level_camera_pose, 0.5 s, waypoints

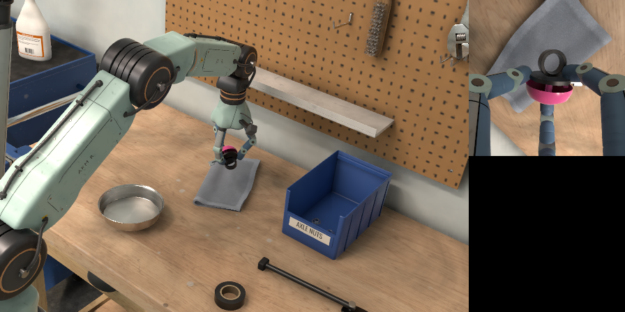R 50 802 1277, 1 100 0, -100 1 -1, 39, tips 0 -28 146, 25 14 147, -23 14 146. Camera 1786, 4 53 84, 100 -8 0
R513701569501600500400501499039t500500500i500500500m500500500

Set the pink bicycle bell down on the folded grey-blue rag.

R517709578503600504400503499025t500512496i483490492m514494494
